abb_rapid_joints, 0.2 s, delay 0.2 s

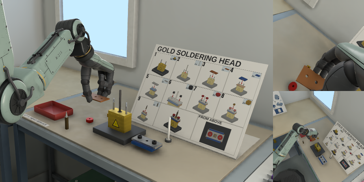R joints -32 4 110 -13 -79 20, 528 244 969, -1 -1 -100, 99 17 -1, 39, tips 19 27 148, 31 84 150, 9 85 149, -13 52 68. Torso joints 787. Camera -101 -682 1360, 63 71 -32, 76 -65 4
MoveAbsJ [-31.8,3.5,110.1,-13.4,-79.5,20.2], vmax, fine, tool0;
g_MoveTo 38.5;
Set_thumb [19.2,26.7,148.5];
Set_index [31.0,84.0,149.9];
Set_middle [8.5,84.6,149.3];
Set_ring [-13.4,52.1,67.8];
Set_torso [786.5];

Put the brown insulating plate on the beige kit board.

MoveAbsJ [-35.7,2.8,98.1,-16.5,-67.7,27.4], vmax, fine, tool0;
g_MoveTo 24.0;
Set_thumb [20.6,46.7,143.7];
Set_index [29.6,72.8,147.1];
Set_middle [8.1,75.4,146.6];
Set_ring [-13.4,52.2,67.8];
